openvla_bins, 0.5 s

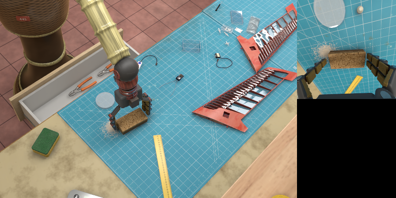R -69 82 1343, 1 65 76, 83 -43 36, 132. Camera 2094, 8 -54 -84

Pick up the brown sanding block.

128 128 128 128 128 128 207
